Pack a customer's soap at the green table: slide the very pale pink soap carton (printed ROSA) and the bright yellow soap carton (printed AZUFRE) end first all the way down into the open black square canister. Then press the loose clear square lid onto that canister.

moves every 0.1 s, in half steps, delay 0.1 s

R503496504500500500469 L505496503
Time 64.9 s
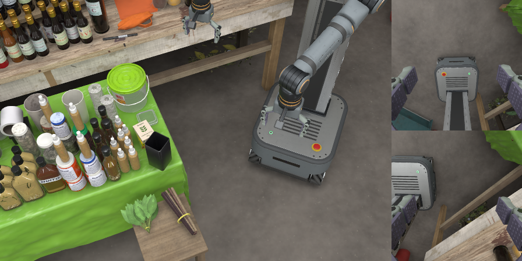C553 R496782564500600500408500539106e497676630 L559780457500600500408500539106e614694510

R495486493500498500500 L505496503
R482472479500494500500
R465450456499486502500
R449434438500474504500
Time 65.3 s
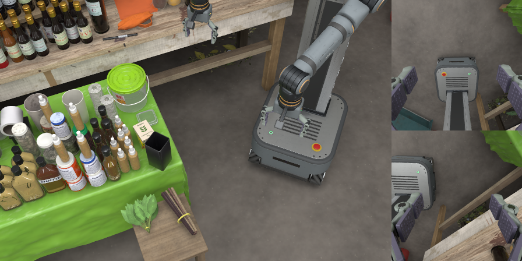C553 R493778561500600500407500536078e498679630 L559780457500600500408500539106e614693509

R440422426499466506500
R438418421498462504500
R438416421498462504500
R438418418499462506500
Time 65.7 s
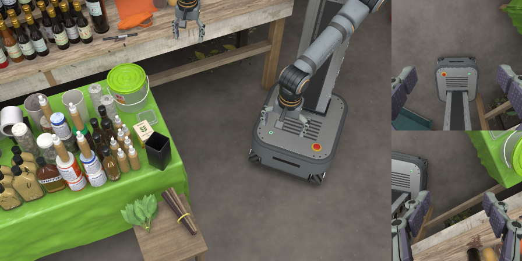C553 R482765547499600499401499516075e502697626 L559780457500600500408500539106e614693509

R438418418499462506500
R438418418499462506500
R438416418499464506500
R438416418499464506500 L506496506
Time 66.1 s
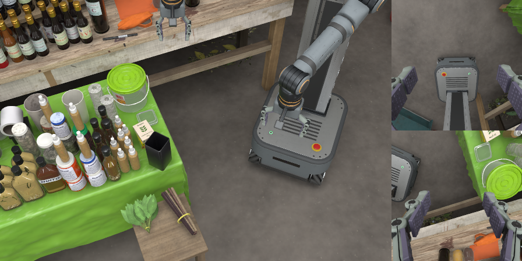C553 R470751532497600498400497493075e505709607 L559780457500600500408500539106e614693509

R438416418499462506500
R438418418499462506500
R438418418498462508500
R438416418498464508500
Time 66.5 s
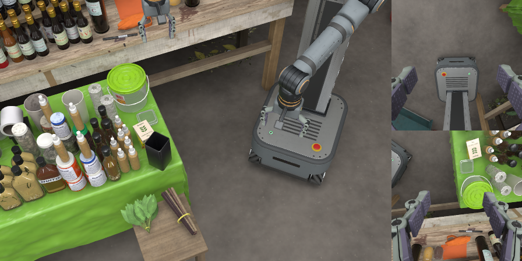C553 R460738519496600496404495473075e505709588 L559780457500600500408500539106e614693509

R438416418498464508500
R439416419498464508500
R447426430499470506500
R459438446499482506500
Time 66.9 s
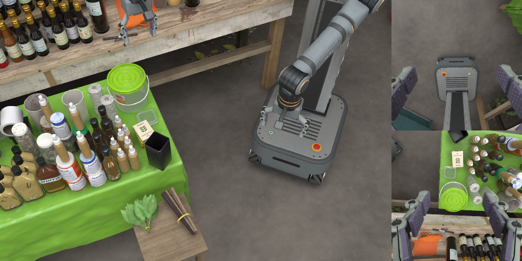C553 R447723503495600494413492450075e506691561 L558780456500600500408500539106e614693509

R475460466500492504500
R490478485
hold
hold
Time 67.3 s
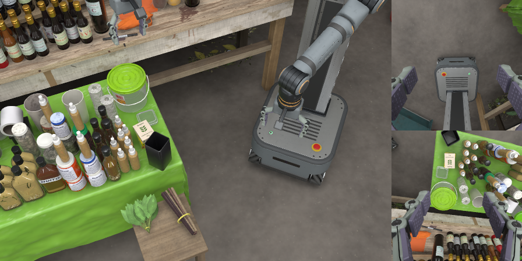C553 R444718498494600494415492447075e506680556 L558780457500600500408500539106e614693509

R504498502
hold
hold
hold
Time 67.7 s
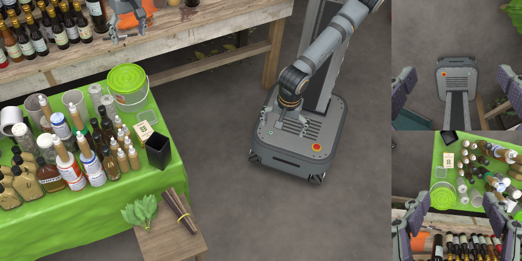C553 R443718498493600494415491447075e506680555 L558780457500600500408500539106e614693509

hold
hold
R508496507
R510494507
R510494507
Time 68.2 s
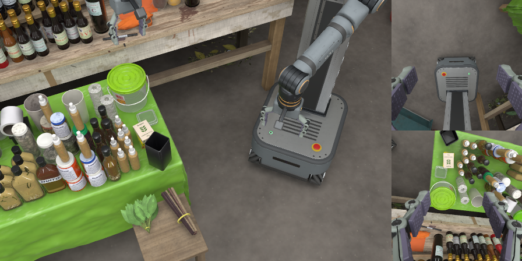C553 R444718498493600494415491447075e506681556 L558780457500600500408500539106e614693509

hold
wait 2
R505498503
R505504503e502502496 L508502507e501514503
R505514503e502512496 L508512507e501524503
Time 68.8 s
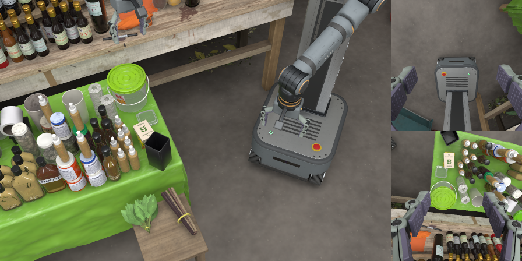C553 R444717499493600494415491447075e506682556 L558780457500600500408500539106e614693510

R505526503e502524496 L508526507e502534501
R505538503e500534496 L507534504e501540498
R505548503e502542496 L505546503e501544498
R505558503e501550498 L507556504e501550498
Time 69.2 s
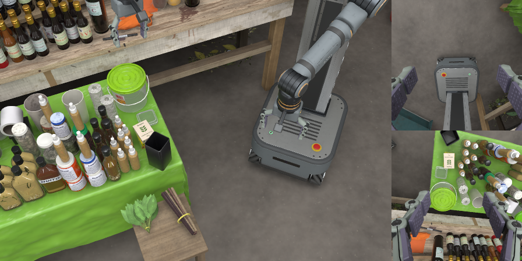C553 R444723499493600493415491447075e506689556 L559786457500600500408500539106e614700510

R505562503e501554498 L506562506e501552498
R505562503e501554498 L506560506e501554498
R505554503e502550496 L504552505e500556500
R504554505e502548496 L505552503e500556500
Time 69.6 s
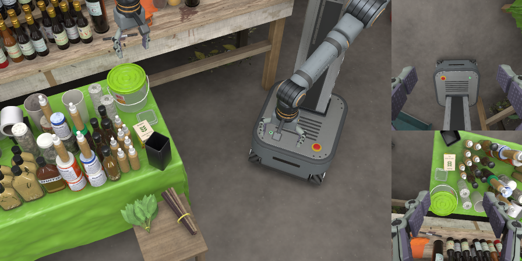C553 R444735499493600494415491447075e506700556 L559797457500600500408500539106e614710510

R504552505e500548496 L507550504e502556501
R505552503e502548496 L507552504e500556500
R504550502e500548496 L505550503e500556500
R504550502e500548496 L504550505e500556500
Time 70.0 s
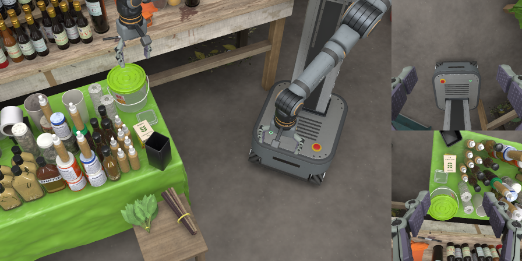C553 R444744499493600494415491447075e506709556 L559807457500600500408500539106e614720509

R504554502e502550496 L504552505e500556500
R505554503e502550496 L504552505e500556500
R505554503e502550496 L507552504e500556500
R505554503e502550496 L505552503e500556500
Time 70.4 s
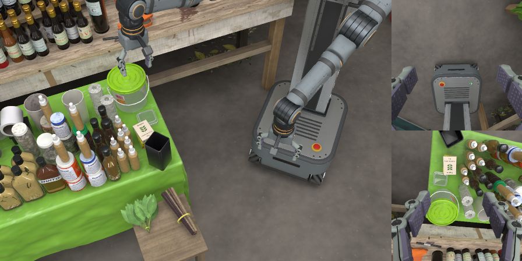C553 R444753499493600493415491447075e506717556 L559816457500600499408500539106e614727510

R505552503e502550496 L505552503e500556500
R505552503e502550496 L504552505e500556500
R504552502e502550496 L504552505e500556500
R504552502e502548496 L504550505e500556500
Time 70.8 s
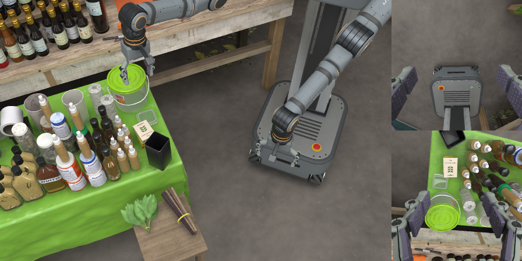C553 R444763499493600493415491447075e506727556 L559826457500600499408500539106e614737509

R504546502e500546496 L505546503e500556500
R505538503e500542496 L505536503e499556502
R505526503e500530496 L505526503e504540502
R505514503 L506512506e500524500
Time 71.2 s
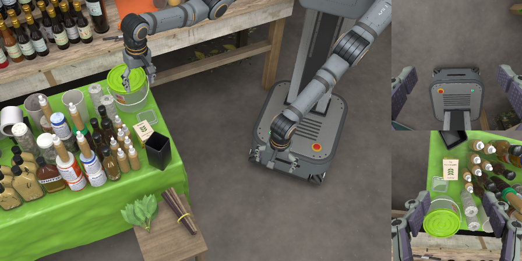C553 R444773499493600493415491447075e506738556 L559836457500600500408500539106e614750510

Le500506500
hold
hold
hold
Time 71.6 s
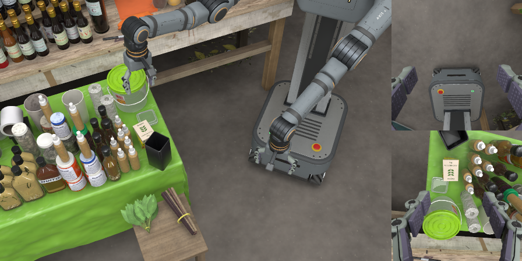C553 R444774499493600493415491447075e506739556 L559837457500600500408500539106e614750510

R504498502
R504500502 L507500504
R503508504e501504498 L507508504e500510500
R504520505e501518498 L506518506e500522500
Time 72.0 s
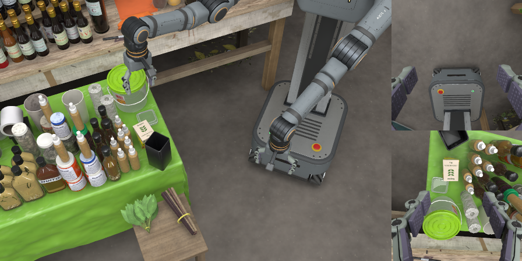C553 R444774499493600494415491447075e506739556 L559837457500600500408500539106e614751510

R503532504e501532498 L506530506e500536500
R504542502e502540496 L504540505e500544500
R504552502e502548496 L505550503e501550498
R504562502e501556498 L505562503e501554498
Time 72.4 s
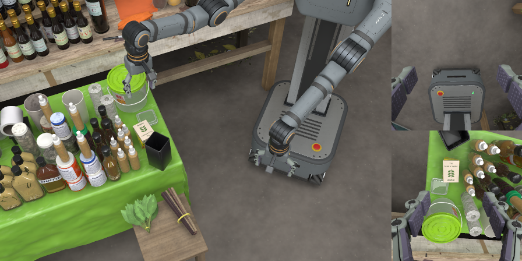C553 R444780499493600493415491447075e506744556 L559842457500600500408500539106e614756510

R504564502e501556498 L505564503e501554498
R504560502e501554498 L504560505e501556498
R504554502e501552498 L504552505e500556500
R505554503e501552498 L504552505e502556501
